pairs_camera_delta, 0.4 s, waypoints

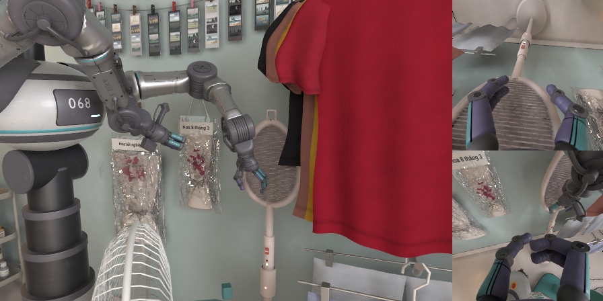R -115 -8 740, 48 39 79, 83 9 -55, 0, tips 0 0 96, 8 8 72, -8 8 72. L 69 98 826, 22 87 45, -89 -1 45, 46, tips 0 29 96, 8 -28 97, -8 -28 97. Camera 1025, 0 -99 -17

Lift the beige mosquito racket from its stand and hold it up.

R: position x=+0 y=+104 z=+17 thumb thumb_x=+0 thumb_y=+0 thumb_z=+0 index index_x=+0 index_y=+0 index_z=+0 middle middle_x=+0 middle_y=+0 middle_z=+0 | L: position x=+0 y=+104 z=+18 rotation rx=+0.0 ry=+0.0 rz=+0.0 grip=+1 thumb thumb_x=+0 thumb_y=-1 thumb_z=+0 index index_x=+0 index_y=+0 index_z=+0 middle middle_x=+0 middle_y=+0 middle_z=+0
